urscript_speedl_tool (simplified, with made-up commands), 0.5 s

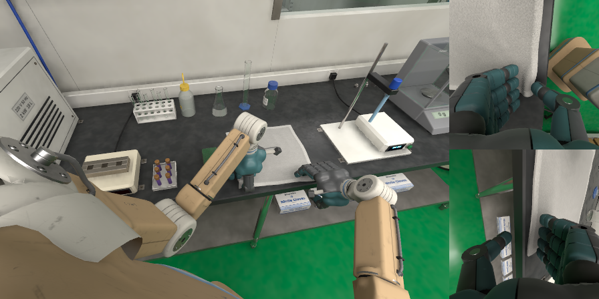R 331 689 433, -22 78 59, -14 -62 77, 58, tips 0 -41 181, 43 43 184, 14 43 184, -14 43 184, -43 43 184. L 71 661 440, 0 100 3, 17 3 -99, 25, tips 0 29 180, 43 -22 183, 14 -22 183, -14 -22 183, -43 -22 183. Camera 689, 0 75 66, 100 0 0

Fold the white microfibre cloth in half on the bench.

right: speedl(in_tool([0.000, -0.005, -0.011, 0.00, 0.00, 0.00]), a=5)
right: rq_move(180)
right: set_thumb([0.000, 0.011, 0.000])
right: set_index([0.000, -0.003, 0.000])
right: set_middle([0.000, -0.003, 0.000])
right: set_ring([0.000, -0.004, 0.000])
right: set_little([0.000, 0.000, 0.000])
left: speedl(in_tool([0.000, 0.000, 0.000, 0.00, 0.00, 0.00]), a=5)
left: rq_move(238)
left: set_thumb([0.000, -0.011, 0.000])
left: set_index([0.000, 0.013, 0.000])
left: set_middle([0.000, 0.013, 0.000])
left: set_ring([0.000, 0.013, 0.000])
left: set_little([0.000, 0.013, 0.000])
